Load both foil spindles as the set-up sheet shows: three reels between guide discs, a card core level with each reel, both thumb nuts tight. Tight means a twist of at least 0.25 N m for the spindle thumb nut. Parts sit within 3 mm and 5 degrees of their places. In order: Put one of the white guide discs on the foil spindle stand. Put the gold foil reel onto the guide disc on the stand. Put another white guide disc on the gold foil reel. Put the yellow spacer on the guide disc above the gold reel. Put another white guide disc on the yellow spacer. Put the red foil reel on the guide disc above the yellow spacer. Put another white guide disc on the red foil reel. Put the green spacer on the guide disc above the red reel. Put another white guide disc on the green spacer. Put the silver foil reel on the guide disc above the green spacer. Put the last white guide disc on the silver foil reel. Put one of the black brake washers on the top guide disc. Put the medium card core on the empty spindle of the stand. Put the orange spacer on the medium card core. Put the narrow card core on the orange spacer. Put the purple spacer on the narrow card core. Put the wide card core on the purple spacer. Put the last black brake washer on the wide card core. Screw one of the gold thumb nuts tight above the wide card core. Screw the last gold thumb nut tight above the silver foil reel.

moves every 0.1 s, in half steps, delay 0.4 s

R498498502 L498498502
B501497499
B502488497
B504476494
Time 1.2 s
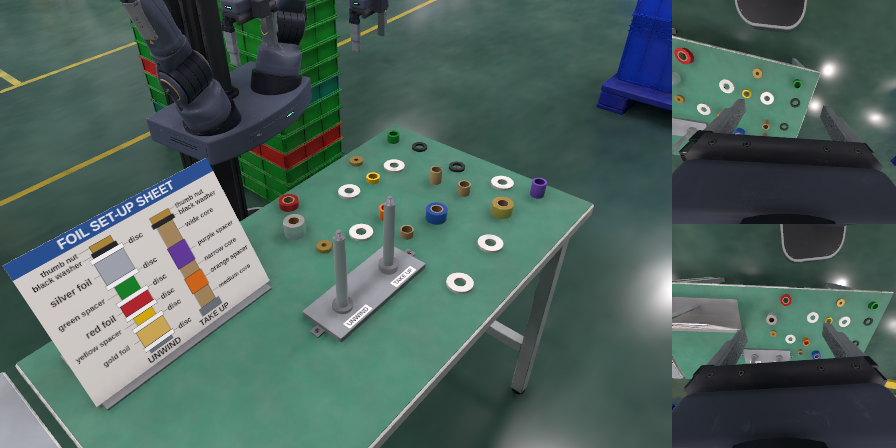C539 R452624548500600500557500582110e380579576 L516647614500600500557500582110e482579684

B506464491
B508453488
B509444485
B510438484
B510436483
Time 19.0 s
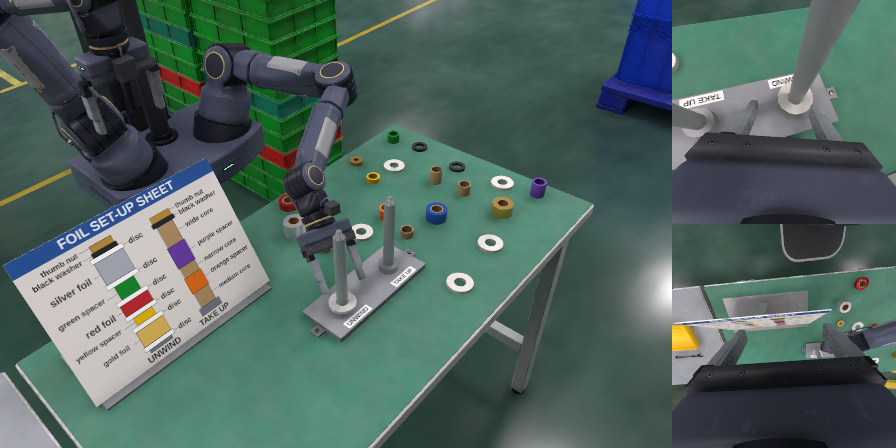C539 R404624481500600500568500574110e336579518 L497713462535570437412500452074e495654573

L578490581498476496500e518496565
L586492576498478496500
L589496570496480498500
L590498564498480496500
L594498563498482496500
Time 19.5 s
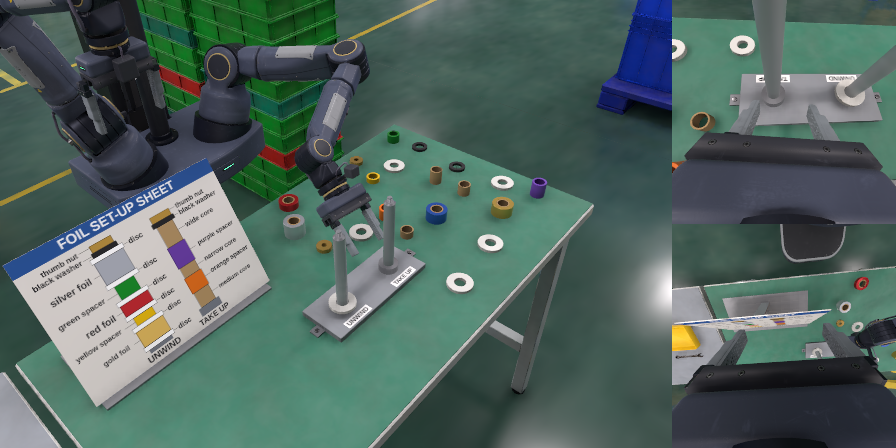C539 R404624481500600500568500574110e336579518 L512709486550566444426500433068e502649592

L594498559498482496500
L594498559498484496500e504510538
L594500557498484496500
L592502556498484496500
L596500555498484496500
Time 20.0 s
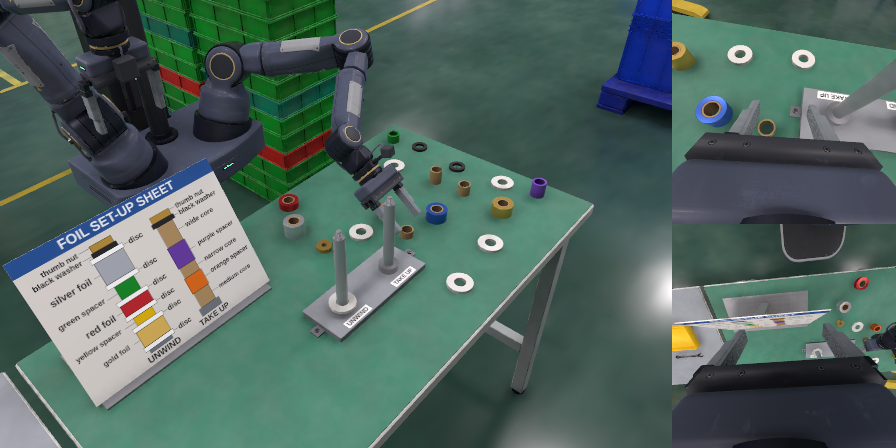C539 R404624481500600500568500574110e336578518 L536708504562563453440500420068e505648606

L596502557498484496500
L594502555497484494500
L593504553499484494500
L585506546500486496500
L572508537498488498500
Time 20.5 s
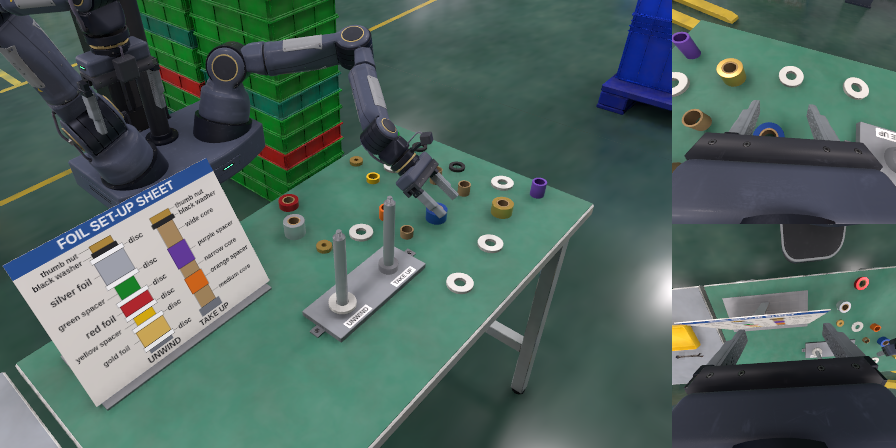C539 R404623481500600500568500574110e336579518 L562708519570560462452500412068e506650615

L548510524498492498500
L529508511500496498500
L515504505
L504500502
hold
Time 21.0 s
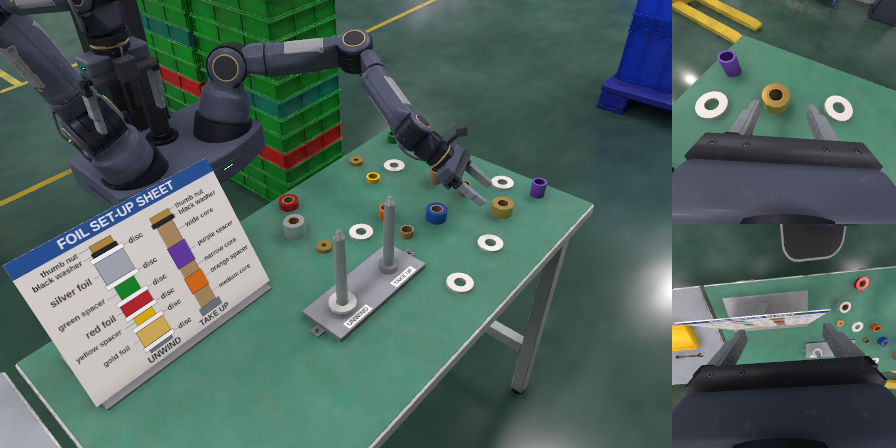C539 R404624481500600500568500574110e336579518 L585710531576558470464500407068e506653615

L498498500
hold
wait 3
L496496498
hold
hold
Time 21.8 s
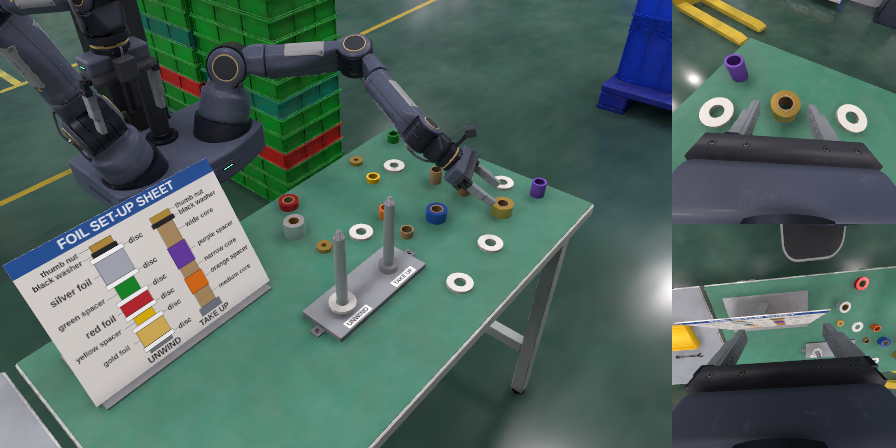C539 R404624481500600500568500574110e336579518 L589712532577557472465500406068e506655614

hold
L506506495
L511518491
L521532486
L527536487
L523530490
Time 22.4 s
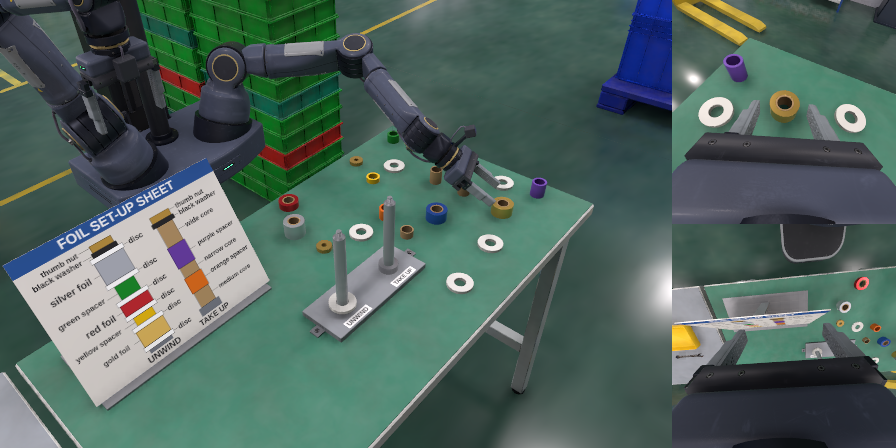C539 R404624481500600500568500574110e336579518 L589712532577557472466500406068e506655614

L514518495
L506506499
L500500500
L498498500
L498498500500500500476
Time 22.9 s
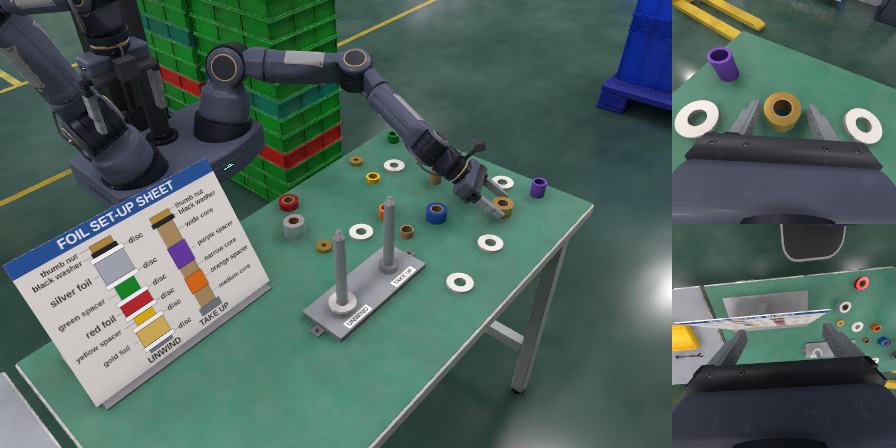C539 R404624481500600500568500574110e336579518 L595720529577557472466500406068e506661606

hold
hold
hold
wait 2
L498496500
L494482497
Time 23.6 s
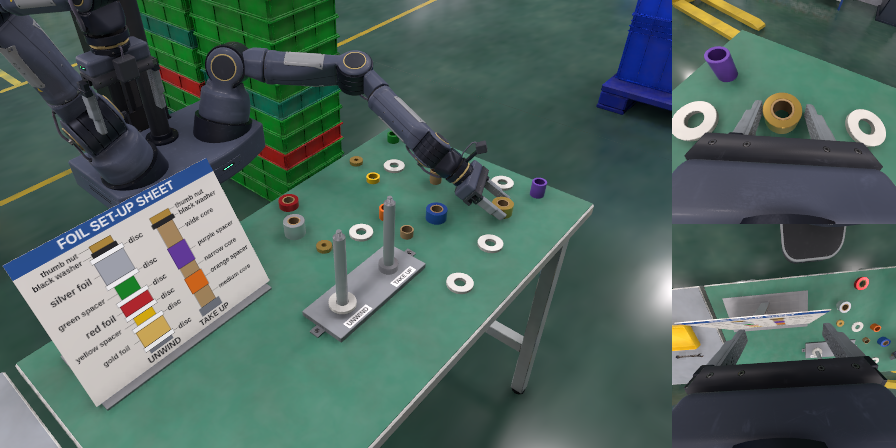C539 R404624481500600500568500574110e336579518 L596721529577557472465500406054e505663605

L487464489500502500490
L471444469500508500500e502474502
L455436450500512500500
L444430437500516500500
L439434431500518500500
L435436428500518500500
